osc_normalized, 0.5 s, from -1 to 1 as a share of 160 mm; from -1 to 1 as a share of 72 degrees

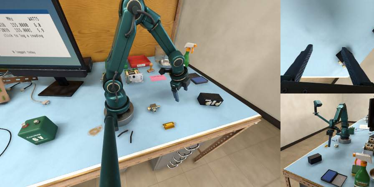R 336 -17 79, 45 8 -89, 79 43 44, 70. Camera 22 -319 414, 20 72 -66, 96 -27 0

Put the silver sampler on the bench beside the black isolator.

[-0.470, 0.010, -0.041, 0.013, 0.390, 0.495, -0.75]
